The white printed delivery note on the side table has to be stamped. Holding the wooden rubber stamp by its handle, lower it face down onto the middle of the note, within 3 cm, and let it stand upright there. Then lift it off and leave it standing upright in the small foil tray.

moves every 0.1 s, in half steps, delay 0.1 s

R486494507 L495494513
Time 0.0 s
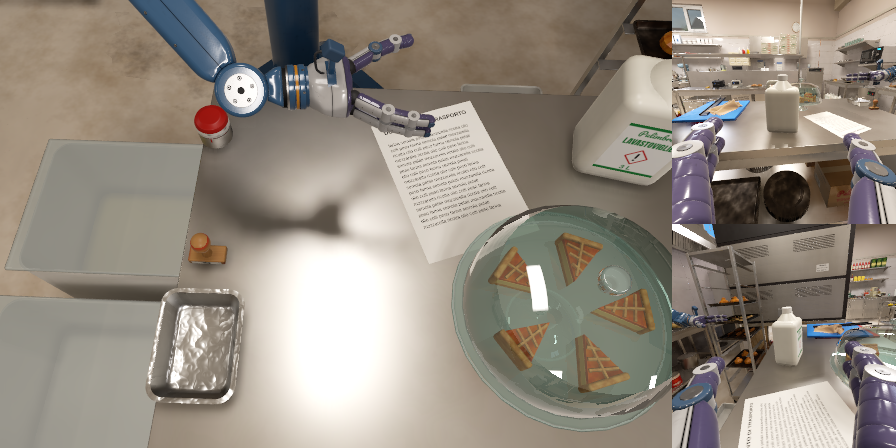C566 R531637364599505511511501401126t500425646i512574647m488574647e420591409 L646646471485505401401507516126t500575645i512426647m488426647e613593584

R480500498504502503500
R482502496505504505500
R484508489506510509500 L495494515
R484516478509518516500
R481524465514524521500
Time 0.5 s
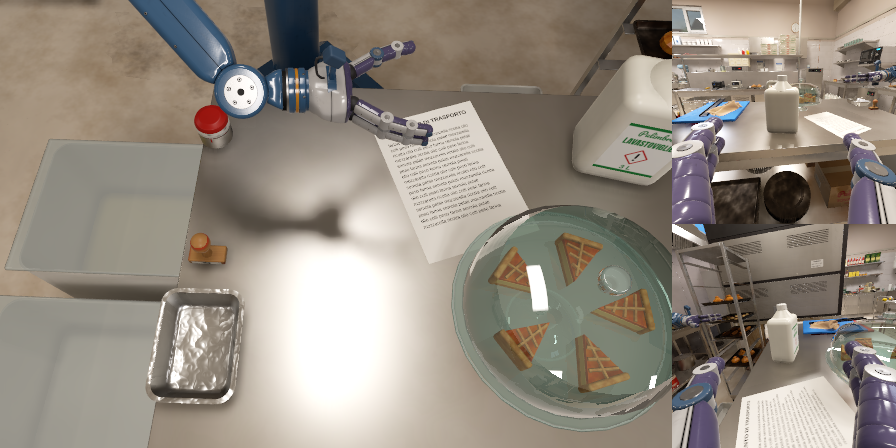C566 R530641359599511504503506400126t500425646i512574647m488574647e420591409 L646647472484505401401506516126t500575645i512426647m488426647e613593584

R475532454518532524500
R467538444521540527500
R456544436523546529500
R443546431525552530500
R426544432525560530500
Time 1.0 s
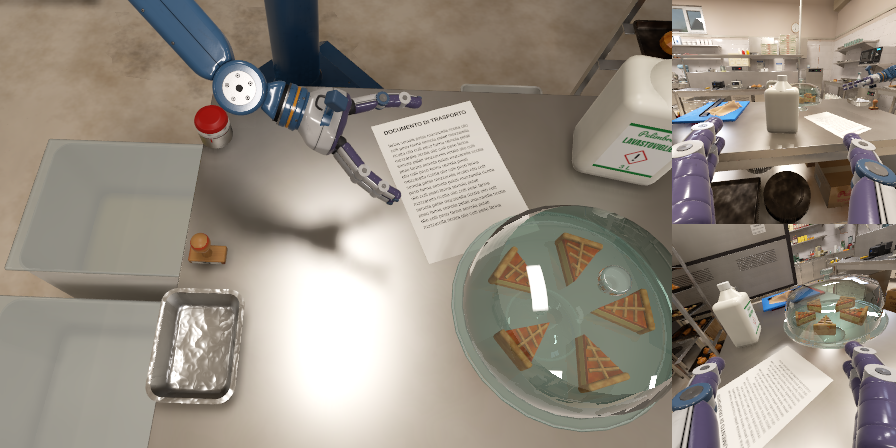C566 R524654340589536473463522409126t500425646i512574647m488574647e419591409 L646647472484505401401506516126t500575645i512426647m488426647e613593584

R408540432523570529500
R391536433523574529500
R377532442527574528500
R367522454525574526500
R360512465520576522500
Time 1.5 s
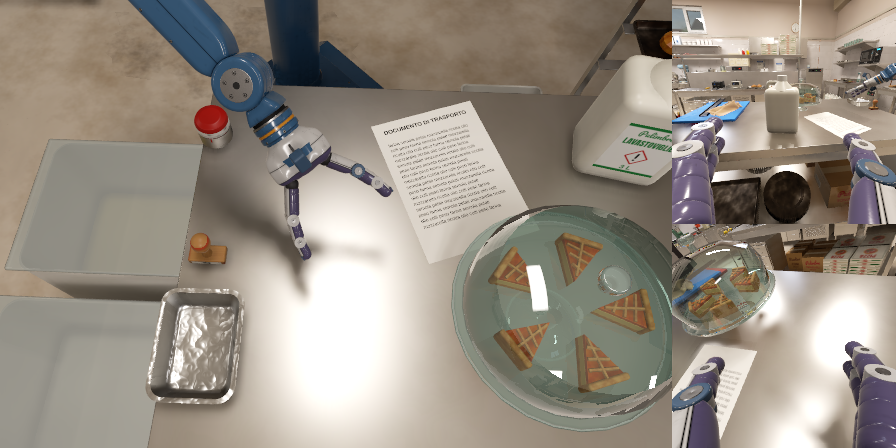C566 R499667321546565439412522458126t500425646i512574647m488574647e417591410 L646647472484505401401506516126t500575645i512426647m488426647e613593583

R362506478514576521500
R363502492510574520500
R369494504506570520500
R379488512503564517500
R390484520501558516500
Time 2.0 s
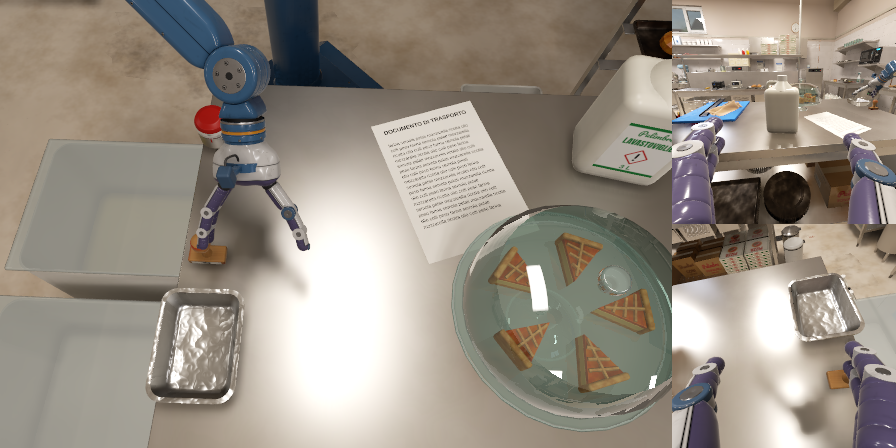C566 R467669317493573433402508520126t500425646i512574647m488574647e415592411 L646647472484505401401506516126t500575645i512426647m488426647e613593583

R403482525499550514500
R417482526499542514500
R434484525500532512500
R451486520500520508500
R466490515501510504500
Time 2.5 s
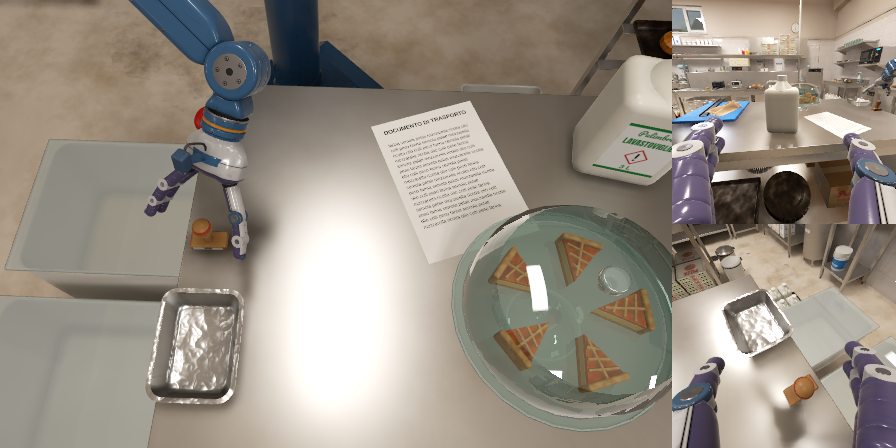C566 R451666321464571439414500550126t500425646i512574647m488574647e415591411 L646647472484505401401506516126t500575645i512426647m488426647e613593583

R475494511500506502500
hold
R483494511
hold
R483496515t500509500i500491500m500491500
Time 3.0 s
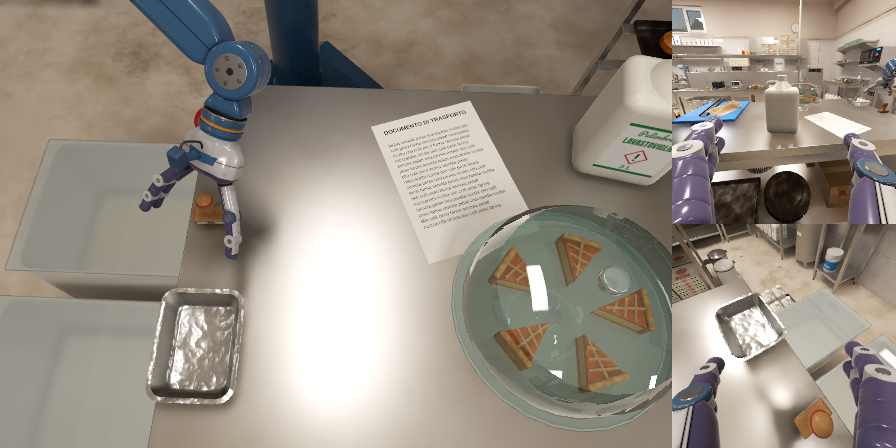C566 R450666321462570440415500552126t500425646i512574647m488574647e415591411 L646647472484505401401506516126t500575645i512426647m488426647e613593584

R482498527502504500500t500512500i500488500m500488500
R481502545502510502500t500511500i500489500m500489500
R478506565500516502500t500508499i500490499m500490499
R479518571500520502500t500507500i500489500m500489500
R477540561500522500500t500506500i500489500m500489500
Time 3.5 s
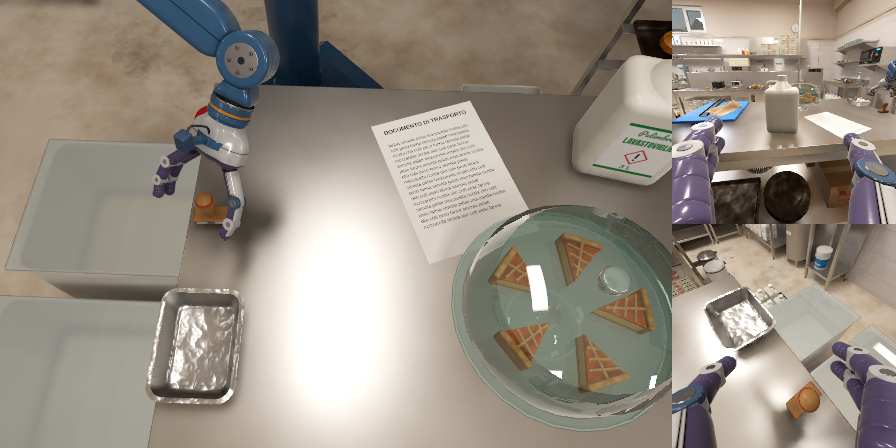C566 R450669332456570444421500561099t500440646i512556647m488556647e412595412 L646647472484505401401506516126t500575645i512426647m488426647e613593583

R481554545502518500500t500506500i500488500m500488500
R483548525502510500500t500507500i500489500m500489500
R485534513t500508500i500489500m500489500
R484524509t500508500i500488500m500488500
R484512507t500509500i500488500m500488500
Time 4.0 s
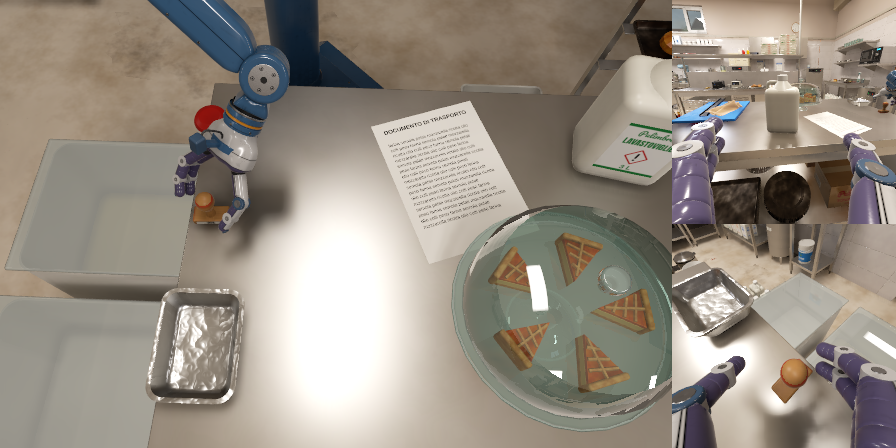C566 R450681337452570448426500567072t500451646i512539647m488539647e421591408 L646647472484505401401506516126t500575645i512426647m488426647e613593584

R484504507t500509500i500495500m500495500
R486496507t500509500i500495500m500495500
Rt500511500
Rt500501499
Rt500509498i500491498m500491498
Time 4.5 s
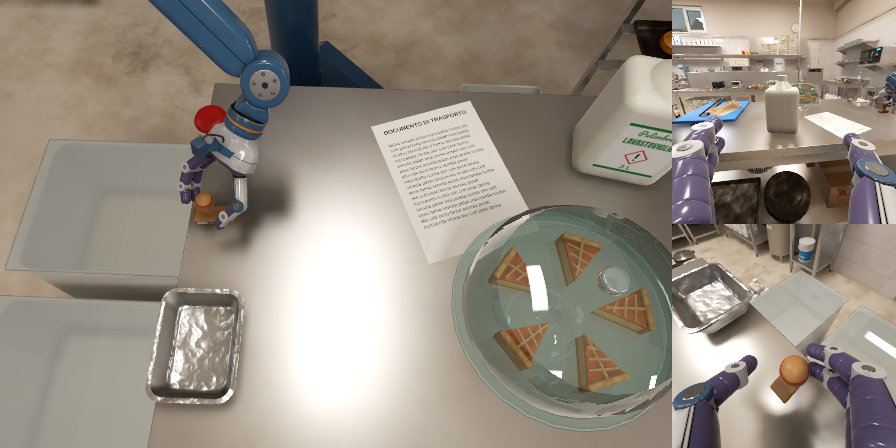C566 R450682337452570448426500567050t500464646i512531647m488531647e422590407 L646647472484505401401506516126t500575645i512426647m488426647e613593584

Rt500502500i500498500m500498500
R482492509t500511499i500493499m500493499
Rt500501501i500504501m500503501
hold
hold
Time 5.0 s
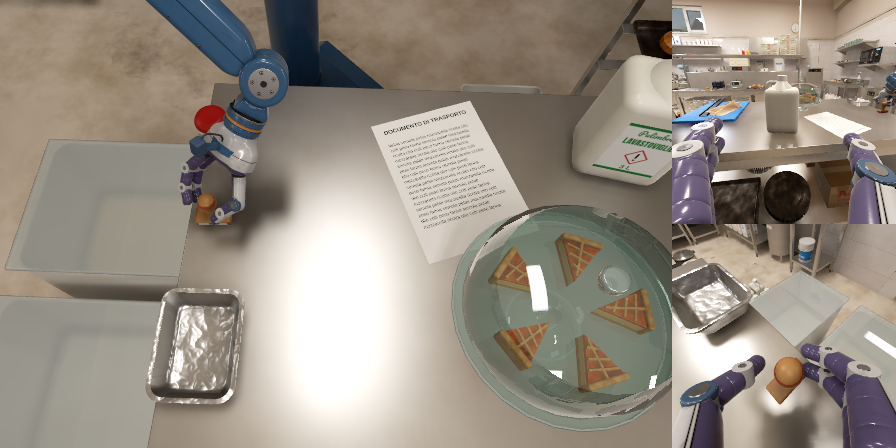C566 R449682337452570448426500567042t500469645i512529647m488528647e421591408 L646647472484505401401506516126t500575645i512426647m488426647e613593584

Ri500502500
Rt500503500i500497500m500497500
R487494514t500505500i500494500m500494500
R491494525t500505500
R491494525t500505500i500495500m500494500
Rt500505500i500494500m500494500
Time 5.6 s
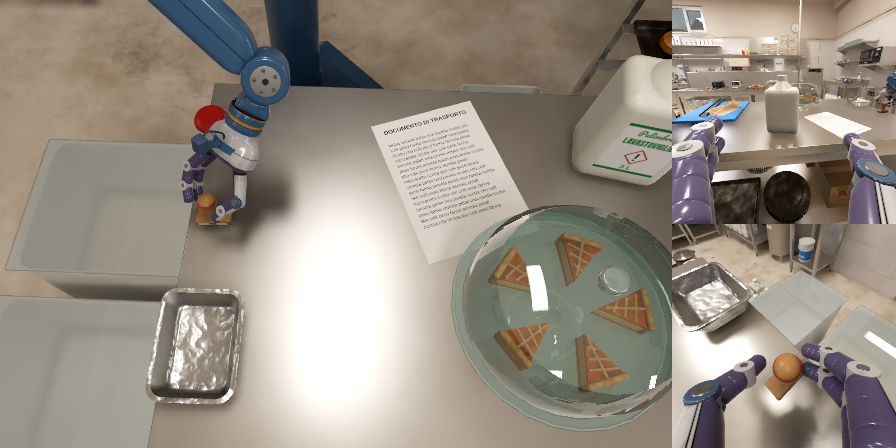C566 R450682339452570448426500567035t500473646i512525647m488525647e421591408 L646647472484505401401506516126t500575645i512426647m488426647e613593584

Rt500505500m500494500
Rt500505500i500494500m500494500
Rt500503500i500494500m500497500
R484494507t500500499i500494500m500499500
Rt500504499i500498499m500496499
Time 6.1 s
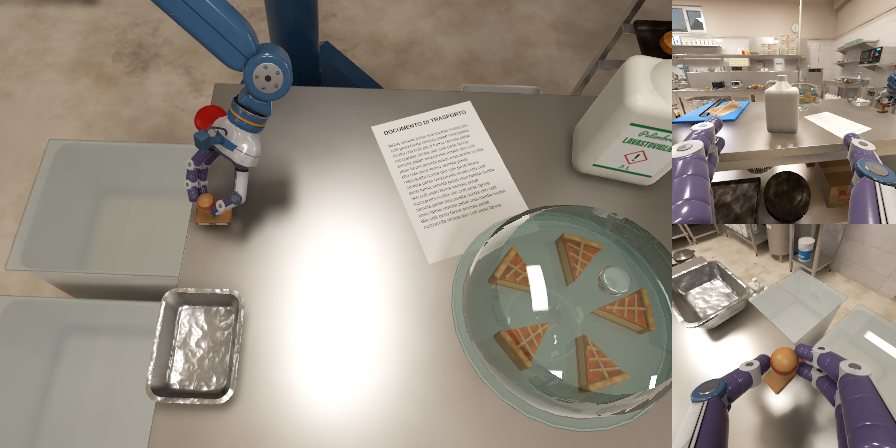C566 R451682340452570448426500567025t500477646i512519647m488519647e421591408 L646647472484505401401506516126t500575645i512426647m488426647e613593584

Rt500508498i500497498m500494498
Rt500509498
Ri500496499
Rt500507498i500495499m500494498
hold
R484484507i500495498
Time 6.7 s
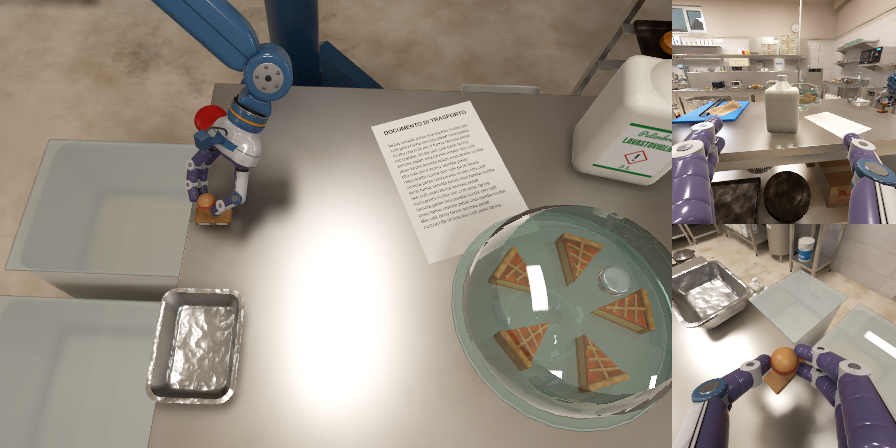C566 R451682340452570448426500567023t500479646i512519647m488519647e421591408 L646647472484505401401506516126t500575645i512426647m488426647e613593584

R486468507
R500450512500494502500m500493498
R519436516500486502500
R541446521502476500500t500508498
R560466525502468500500t500508497
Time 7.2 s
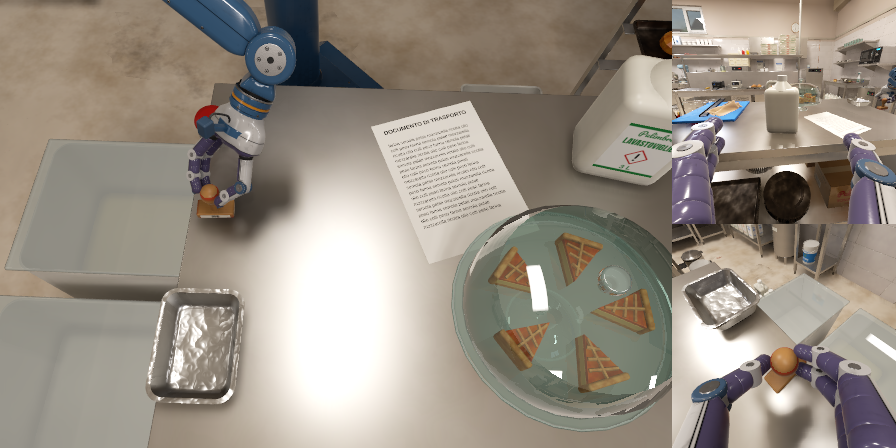C566 R456672341456570444421500562023t500479646i512518646m488519647e418588411 L646647472484505401401506516126t500575645i512426647m488426647e613593583

R570486525500464502500t500509497i500494498m500492497
R577494524500464500500
R577498524500464498500t500509497
R579498524500462498500
R581500523500462500500
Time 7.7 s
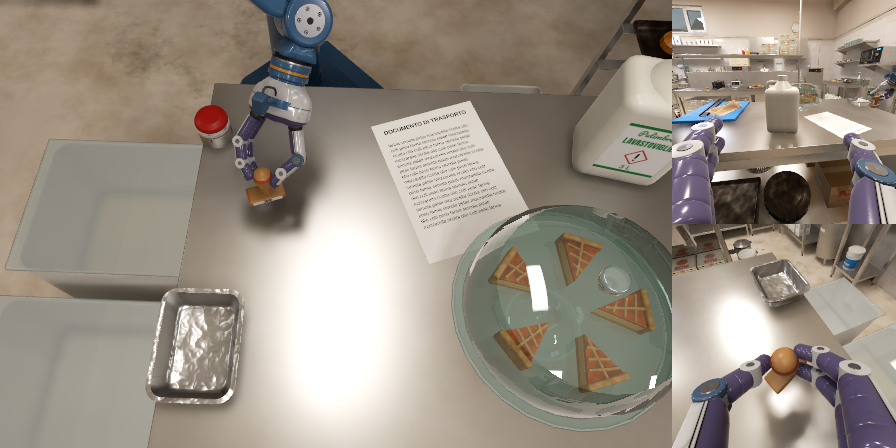C566 R480670346476570433405500533023t500479646i512518646m488519647e437571411 L646647472484505401401506516126t500575645i512426647m488426647e613593584

R581500521502462500500
R585498522502462498500
R583498521500464498500
R581500521500462498500
R581500521500462498500
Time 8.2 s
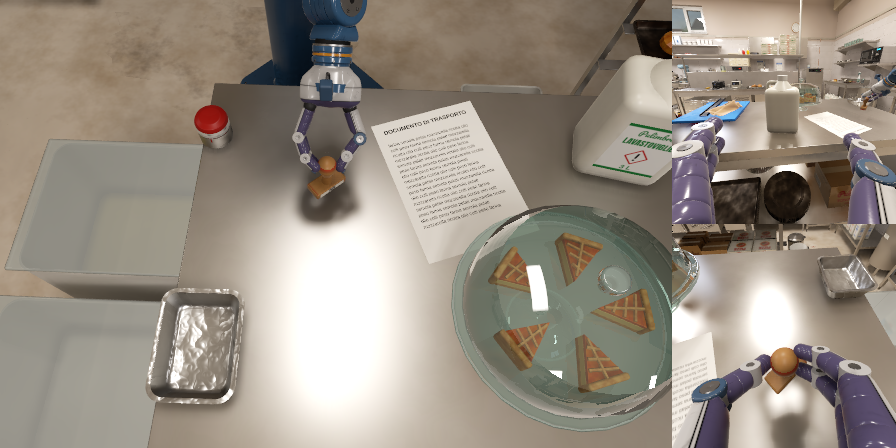C566 R505670351500570429400499499023t500479646i512518646m488519647e461560415 L646647472485505401401506516126t500575645i512426647m488426647e613593584

R581498521500462498500
R586498520502462498500
R586498520502462498500
R586498520500462498500
R586498520500462498500
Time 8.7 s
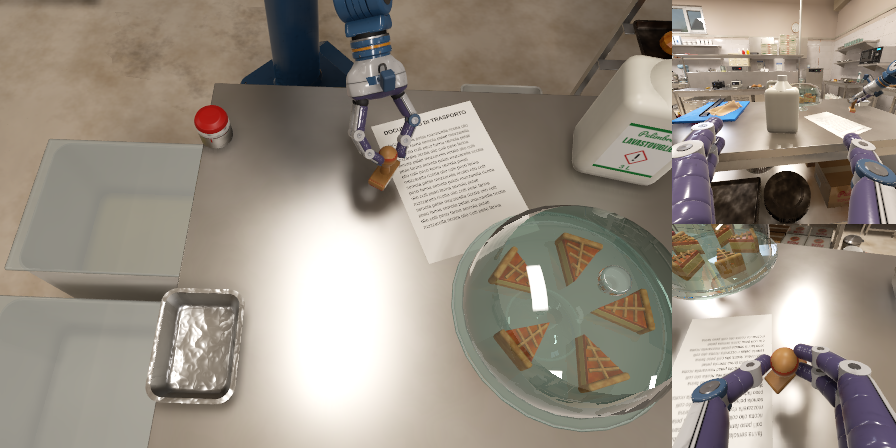C566 R529670356524571433406499465023t500479646i512518646m488519647e480557422 L646647472484505401401506516126t500575645i512426647m488426647e613593584

R586498518500462498500
R584510519500464498500
R582526519500466498500
R562540515500476498500
R535546509500486498500
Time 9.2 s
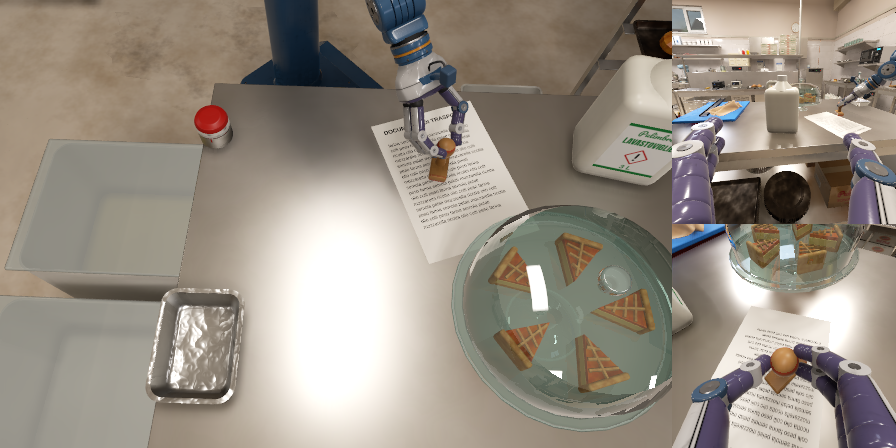C566 R552674361543571444421499438023t500479646i512518646m488519647e496562426 L646647472485505401401506516126t500575645i512426647m488426647e613593584

R515538505
R504528503
R500514502
R497504504
hold
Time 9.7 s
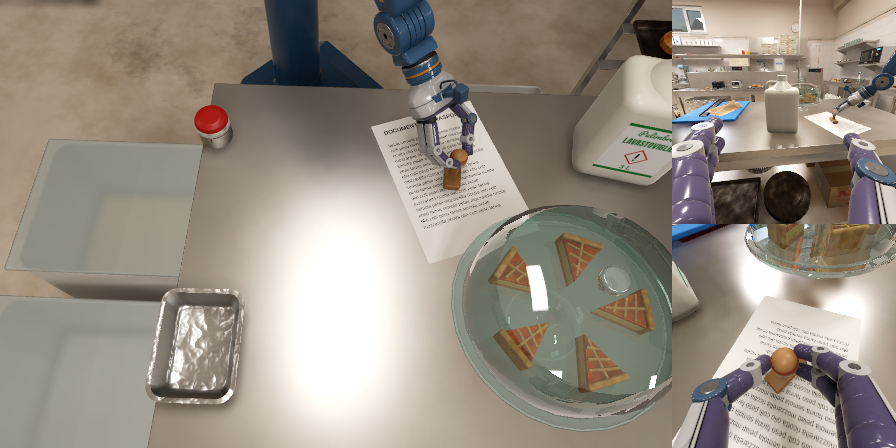C566 R556682362546571446424500435023t500479646i512518646m488519647e500568424 L646647472484505401401506516126t500575645i512426647m488426647e613593584

hold
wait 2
R498498502i500495499m500493498
Rt500504499i500498499m500497499
Rt500499500i500501500m500501500
Rt500497500i500502500m500502500
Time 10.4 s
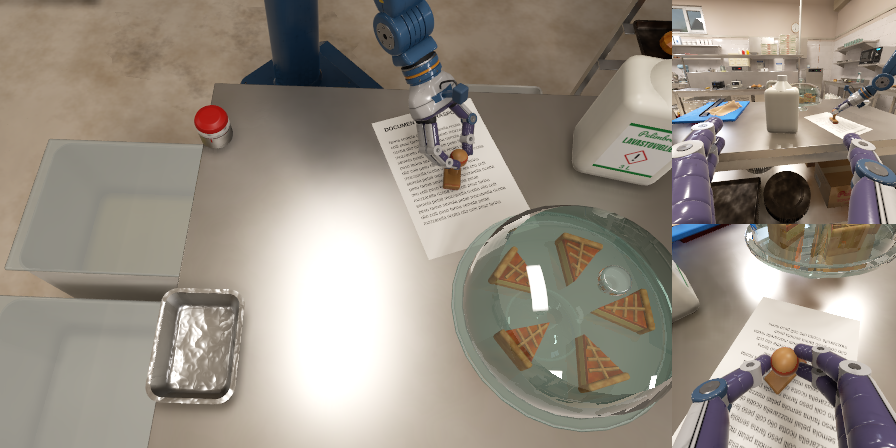C566 R556682362546571446424500435024t500478646i512519647m488520647e499568423 L646647472484505401401506516126t500575645i512426647m488426647e613593584

Rt500495500i500504500m500504500
Rt500493500i500507500m500508500
Rt500495500m500506500
Rt500498500
hold
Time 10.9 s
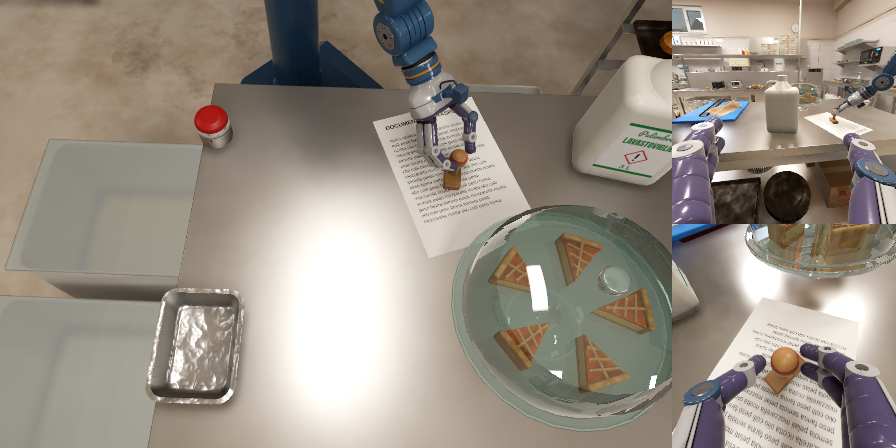C566 R556682362546571446424500435039t500471646i512527647m488527647e499568423 L646647472484505401401506516126t500575645i512426647m488426647e613593584

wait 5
Rt500506500i500495500m500494500
hold
Rt500506500i500495500m500494500
Rt500506500i500495500m500494500
Rt500506500i500495500m500494500
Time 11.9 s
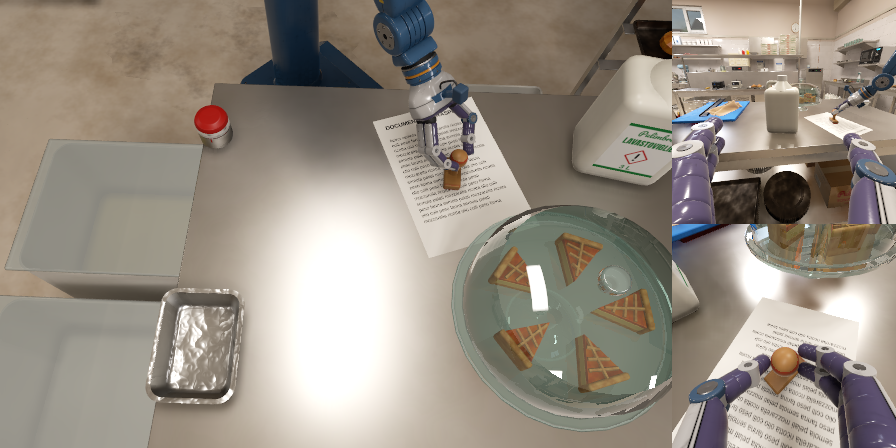C566 R556682362546571446424500435027t500478646i512522647m488521647e499568423 L646647472484505401401506516126t500575645i512426647m488426647e613593584

Rt500501500i500495500m500499500
Rt500504498i500498499m500497498
Rt500507497i500496498m500494497
Rt500509497i500496498m500493498
Rt500508498m500494499
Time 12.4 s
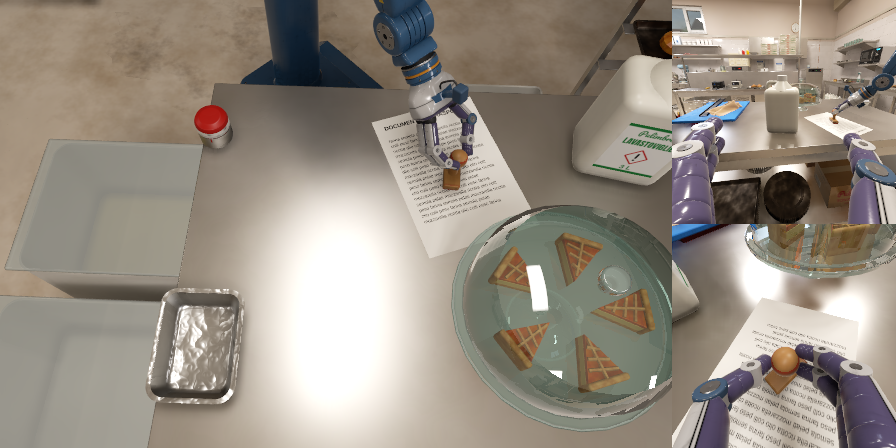C566 R556682362546571446424500435023t500479646i512520646m488520647e499568423 L646647472484505401401506516126t500575645i512426647m488426647e613593584

R498494502t500507498
R498480502m500494498
R494460501500502500500
R487438495500506500500
R474426487500510500500
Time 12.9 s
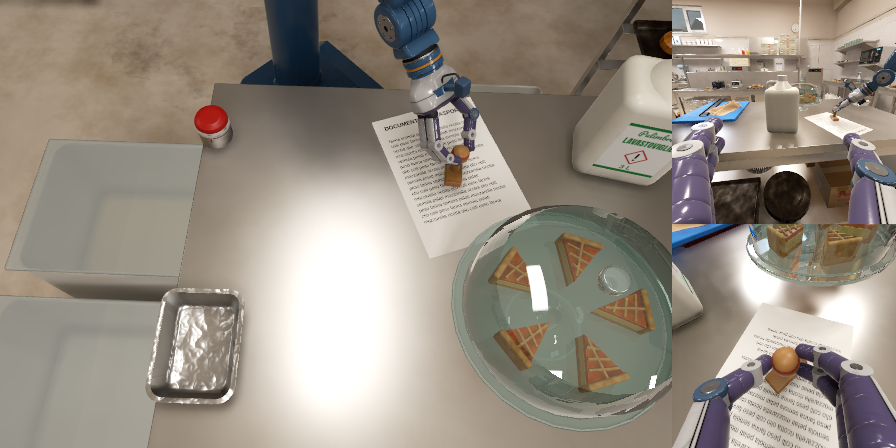C566 R555675361545571445423500437023t500480646i512520646m488520647e496562426 L646647472484505401401506516126t500575645i512426647m488426647e613593584

R449436469500516500500
R427454450500522500500t500508497m500493498
R414480441500524500500i500494498
R411496437500526502500t500509497m500492498
R409502438500526502500
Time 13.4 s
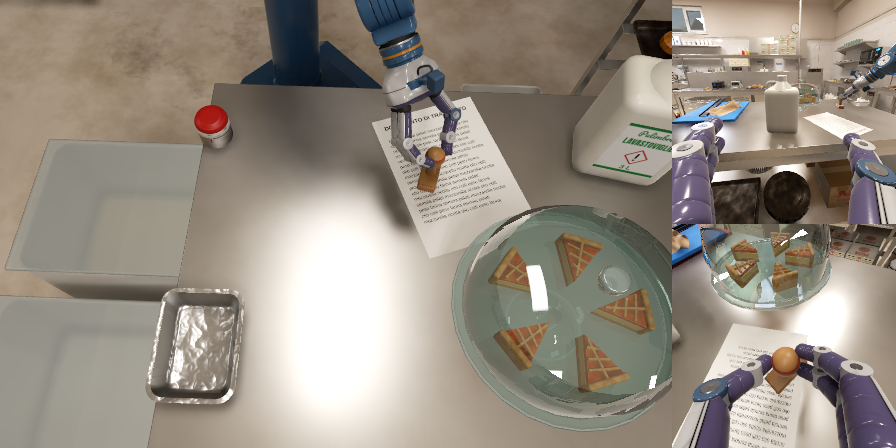C566 R537665348535571438412501452023t500480646i512520646m488520647e475558420 L646647472484505401401506516126t500575645i512426647m488426647e613593583

R407500438498526502500
R404500439498526502500
R402500439500526502500
R403500437499526504500
R401500437499526504500
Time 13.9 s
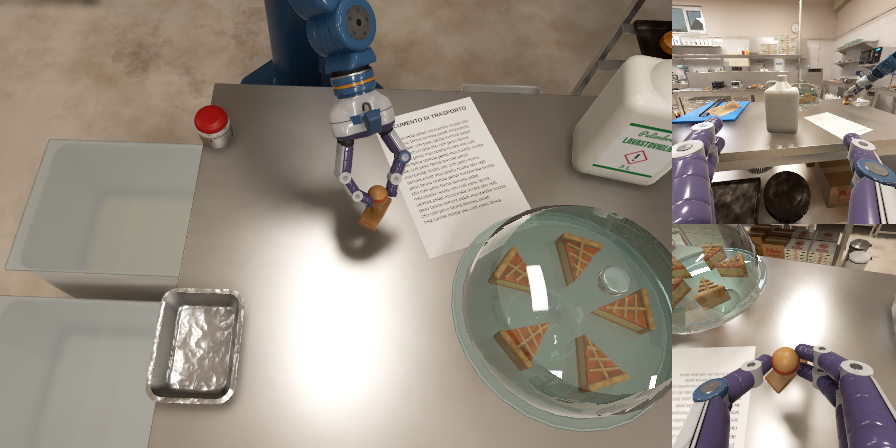C566 R514665330521571432404501471023t500480646i512520646m488520647e453566411 L646647472484505401401506516126t500575645i512426647m488426647e613593584

R402500439500528502500
R400500439500528502500
R402498441499526504500
R400498443500526502500
R401498443500526502500
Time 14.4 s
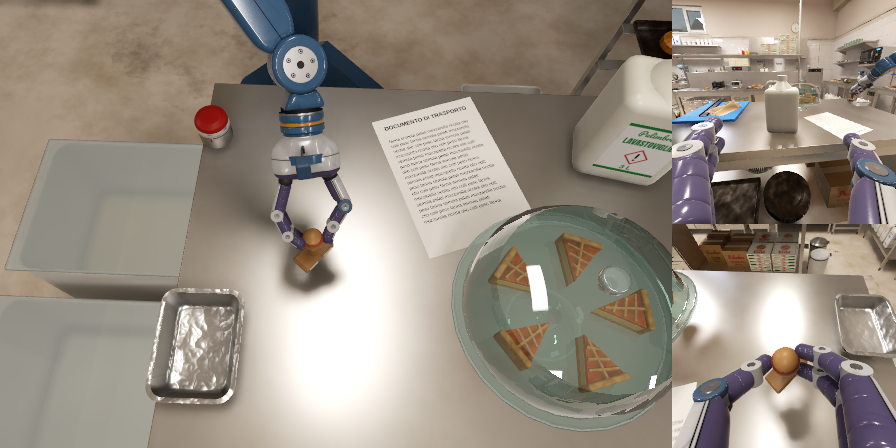C566 R490665313505571430400501494023t500480646i512520646m488520647e440575407 L646647472484505401401506516126t500575645i512426647m488426647e613593584

R401498443500526502500
R403498443500526502500
R407496446500526502500
R407496446500524502500
R409496448500522502500
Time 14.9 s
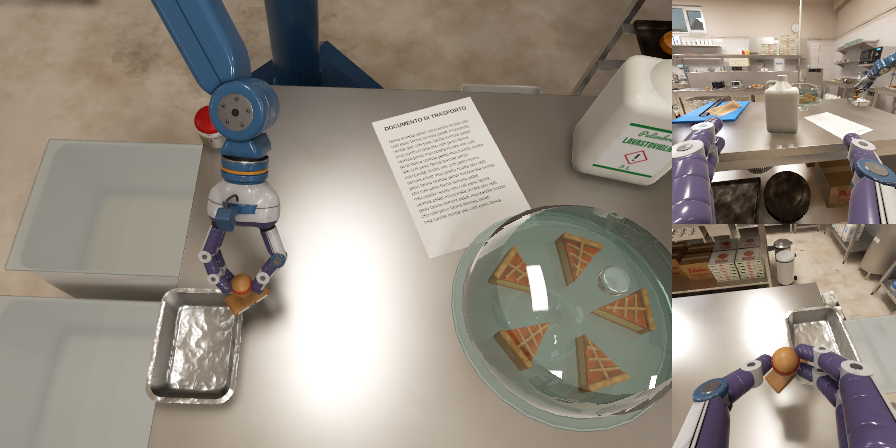C566 R466665296489571431401500516023t500480646i512520646m488520647e439583404 L646647472484505401401506516126t500575645i512426647m488426647e613593584

R412500453500516502500
R424504462500510502500
R446510477
R469512494
R484506507
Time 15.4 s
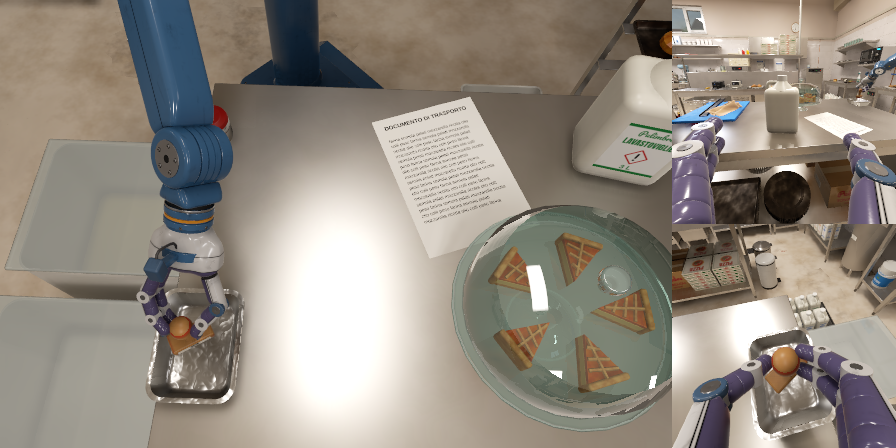C566 R451668284484571432403500523023t500480646i512520646m488520647e443591400 L646647472484505401401506516126t500575645i512426647m488426647e613593584

hold
hold
hold
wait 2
R494496517
R494496519
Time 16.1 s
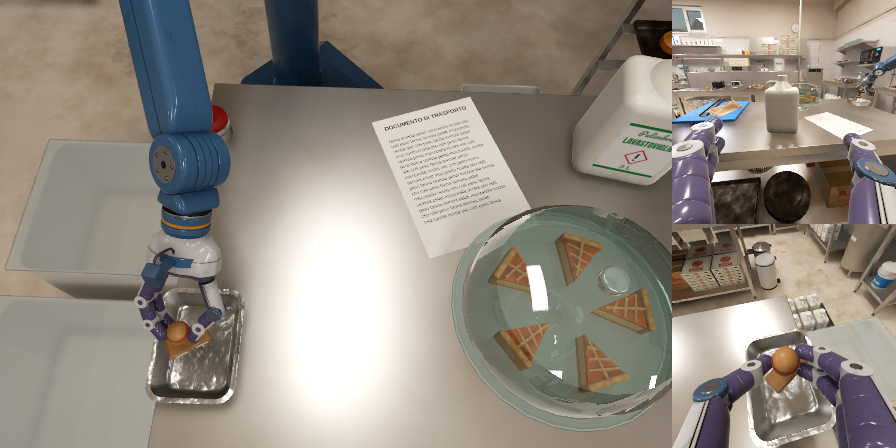C566 R450668283483571432403500524023t500480646i512520646m488520647e444592399 L646647472484505401401506516126t500575645i512426647m488426647e613593584

R494496519
hold
hold
R495514515
R496532518
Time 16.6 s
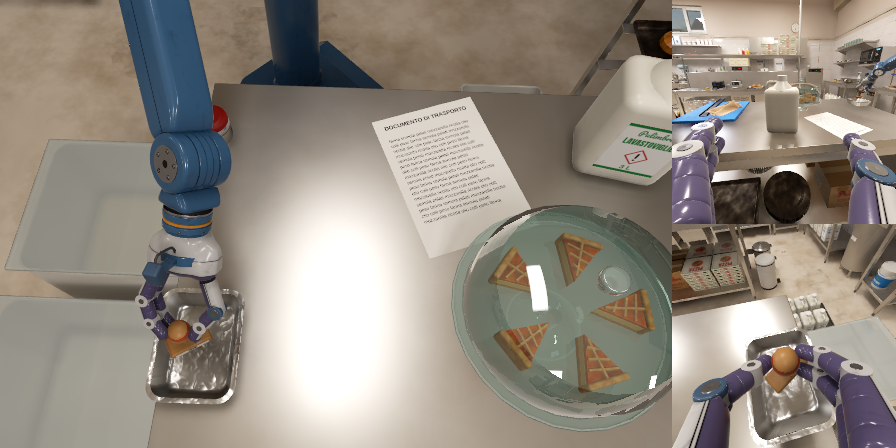C566 R451670284483571432403500524023t500480646i512520646m488520647e444592399 L646647472484505401401506516126t500575645i512426647m488426647e613593584

R498544518
R498544518
R496534518
R494522517
hold
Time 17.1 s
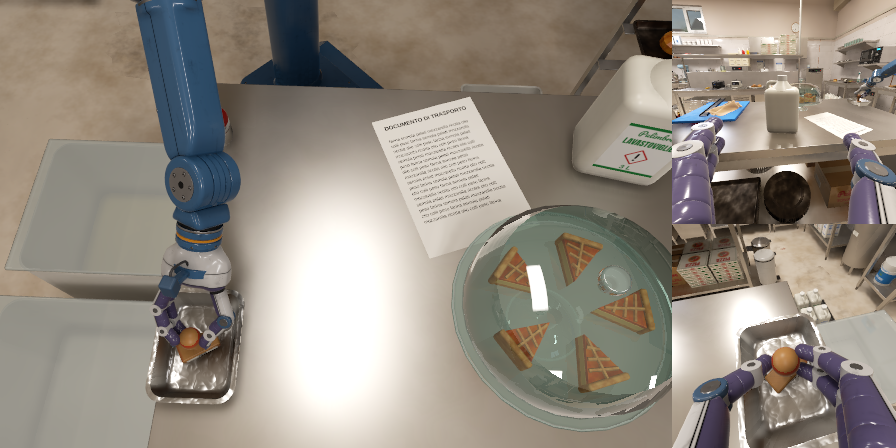C566 R451681284483571432403500524023t500480646i512520646m488520647e448598397 L646647472484505401401506516126t500575645i512426647m488426647e613593584

R494498519
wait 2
Rt500507498i500496499m500494498
Rt500502499i500498499m500498499
Rt500499500i500501500m500501500
Rt500497500i500503500m500503500
Rt500495500i500505500m500505500
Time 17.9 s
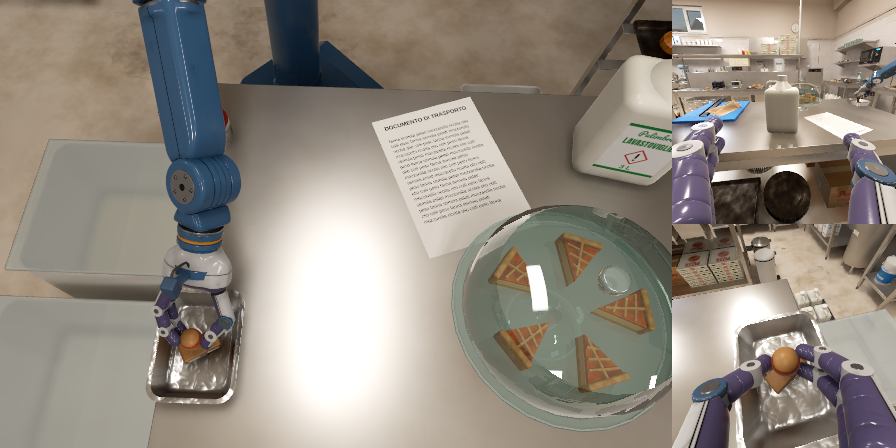C566 R451681284483571432403500524025t500478646i512521646m488521647e448599397 L646647472484505401401506516126t500575645i512426647m488426647e613593584

Rt500487500i500513500m500513500
Rt500489500i500509500m500510500
Rt500493500
hold
hold
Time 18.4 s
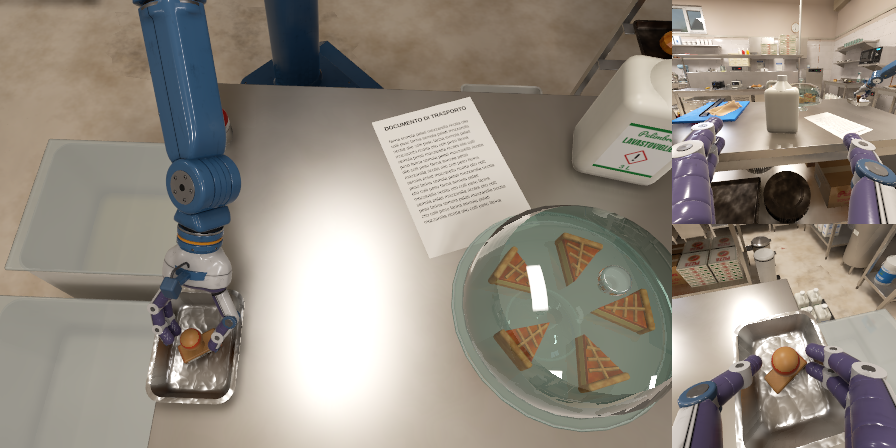C566 R451681284483571432403500524049t500466646i512532646m488532647e448599397 L646647472484505401401506516126t500575645i512426647m488426647e613593584

R494492519
R496480522
R495464525
R495442532m500499500
R498426538
R497416542
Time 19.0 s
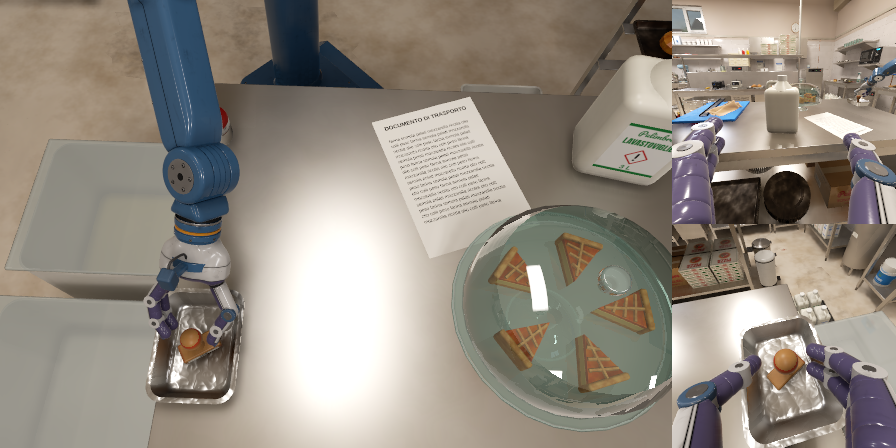C566 R452673286483571432403500523049t500466646i512532646m488532647e441590400 L646647472484505401401506516126t500575645i512426647m488426647e613593583

R497418544
R494436538
R494454529
R492478521
hold
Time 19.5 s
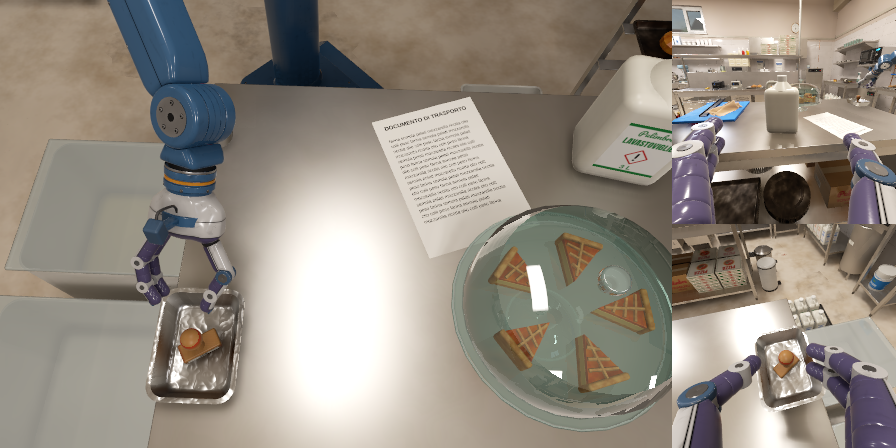C566 R453656293483571431403500523048t500466646i512532646m488532647e432583406 L646647472484505401401506516126t500575645i512426647m488426647e613593583

hold
hold
hold
hold
hold
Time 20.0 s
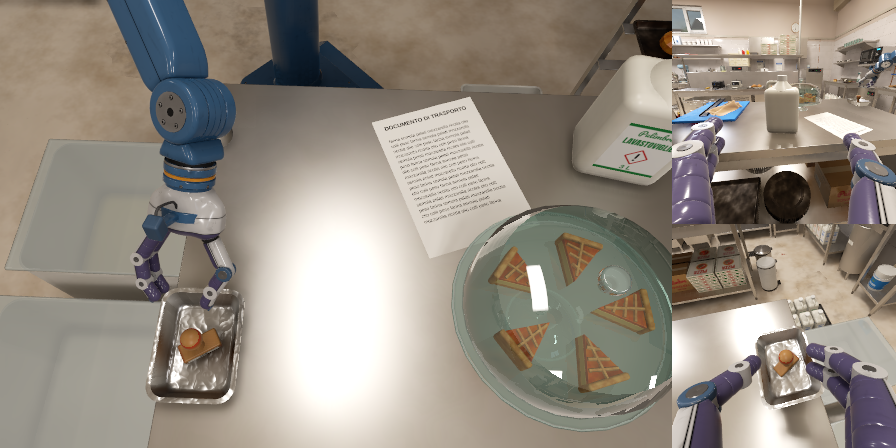C566 R453656293483571432403500524048t500466646i512532646m488532647e432583406 L646647472484505401401506516126t500575645i512426647m488426647e613593584

hold
hold
hold
hold
hold
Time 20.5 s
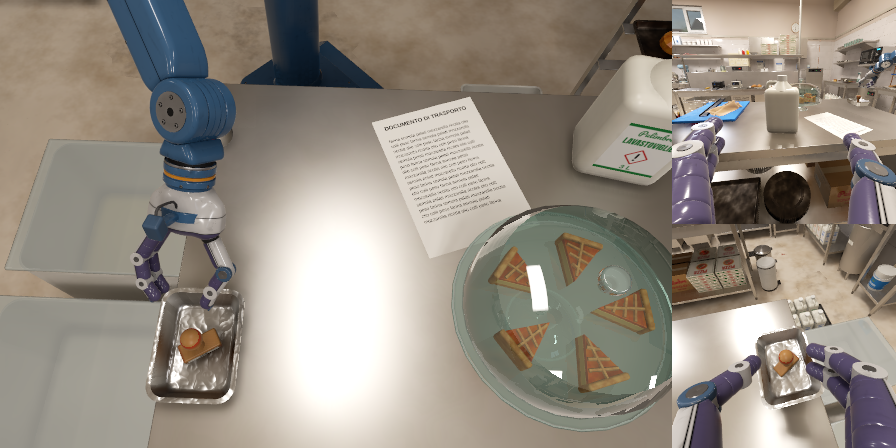C566 R453656293483571432403500524048t500466646i512532646m488532647e432583406 L646647472484505401401506516126t500575645i512426647m488426647e613593584

done
